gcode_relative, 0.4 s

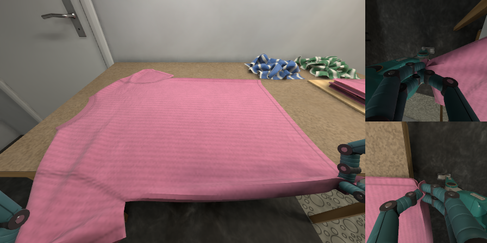R 266 -292 827, 1 0 -100, -100 0 -1, 0, tips 0 -14 143, 12 -2 144, -12 -2 142. L 179 209 832, -24 0 -97, 97 -1 -24, 0, tips 0 -9 140, 12 -10 144, -12 2 142. Base. Head 0 43. Camera 191 0 1048, 73 0 -68, 0 -100 0

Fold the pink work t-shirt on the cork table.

T1 G91 G1 X-2.4 Y-0.3 Z0.0 A0.0 B0.2 C0.0 S0.0
T2 G91 G1 X-3.2 Y0.7 Z-0.9 A0.0 B0.5 C0.0 S0.0
